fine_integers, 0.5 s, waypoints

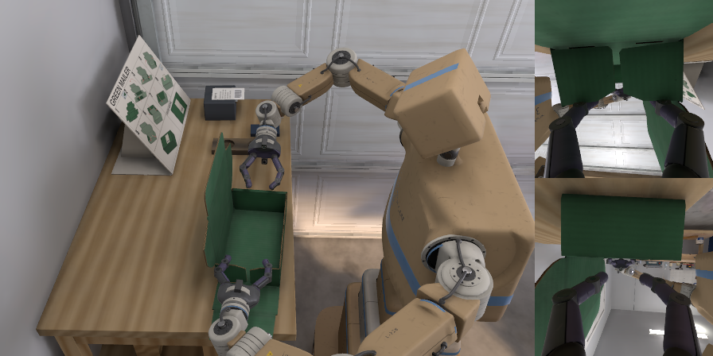R 453 -130 928, 0 95 -31, -100 0 0, 46, tips 0 -32 146, 0 31 146. L 463 115 897, -2 -98 -21, 100 -2 2, 74, tips 0 45 146, 0 -46 147. Base. Camera 352 833 1825, 6 -74 -67, -100 -9 1
45331,-13028,92843,-14389,14380,10408,4612,0,-3176,14617,0,3096,14639,46307,11512,89740,13856,13341,-11057,7440,0,4548,14625,0,-4552,14711,0,0,0

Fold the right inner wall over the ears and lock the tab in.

45334,-12893,92801,-14387,14387,10412,4614,0,-3155,14615,0,3085,14685,46236,11551,89239,13815,13411,-11098,7742,0,4746,14569,0,-4714,14617,-9,4,-1
